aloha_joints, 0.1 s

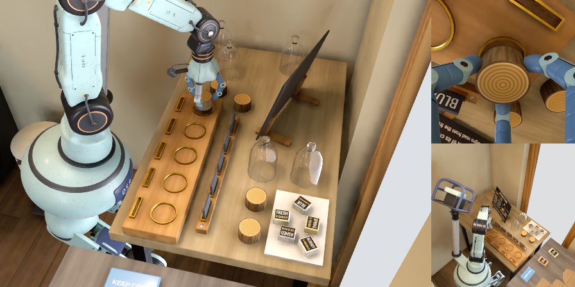R joints -38 -9 129 -9 51 -47, 241 184 78, 0 0 -100, 0 100 0, 50, tips 0 -33 146, 29 16 146, -29 16 146. Torso joints 149. Base. Camera 524 -864 1013, -16 67 -72, 97 23 0
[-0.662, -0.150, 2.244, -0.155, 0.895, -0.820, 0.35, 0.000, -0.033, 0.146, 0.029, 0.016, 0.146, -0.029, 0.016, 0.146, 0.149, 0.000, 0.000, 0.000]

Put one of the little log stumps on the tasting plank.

[-0.659, -0.139, 2.256, -0.158, 0.873, -0.819, 0.25, 0.000, -0.022, 0.143, 0.014, 0.007, 0.141, -0.014, 0.008, 0.140, 0.149, 0.000, 0.000, 0.000]
